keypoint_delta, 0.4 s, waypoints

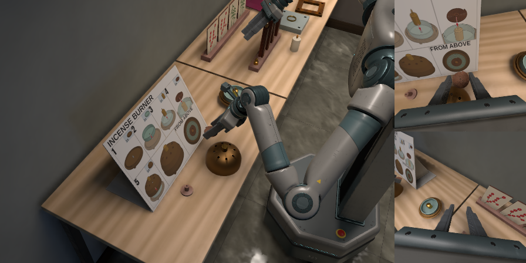R 230 857 1340, -65 75 -14, -10 9 99, 39. L 75 972 890, -47 85 25, 46 0 89, 54. Camera 1867, 2 74 67, 100 -3 0

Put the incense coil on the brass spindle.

R500500501500500499500500499 L563490653499501498503501506
